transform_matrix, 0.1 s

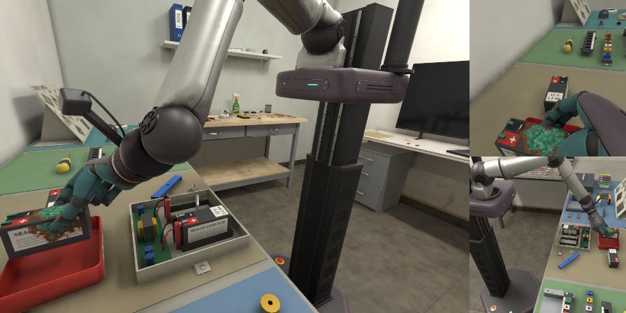R 704 134 92, 67 5 -74, 8 -100 0, 36, tips 16 21 124, 23 73 126, 6 72 125, -10 43 56, -22 42 50. Base. Camera 595 512 298, -44 -84 -31, -89 45 4
matrix: 0.733 0.084 0.675 0.704 0.064 -0.996 0.055 0.134 0.677 0.003 -0.736 0.092; gripper: 0.036; thumb: 0.016 0.021 0.124; index: 0.023 0.073 0.126; middle: 0.006 0.072 0.125; ring: -0.010 0.043 0.056; little: -0.022 0.042 0.050
base: 0.000 0.000 0.000

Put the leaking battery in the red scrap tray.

matrix: 0.715 0.110 0.691 0.702 0.091 -0.994 0.064 0.134 0.694 0.017 -0.720 0.081; gripper: 0.022; thumb: 0.022 0.063 0.106; index: 0.021 0.049 0.119; middle: 0.005 0.050 0.116
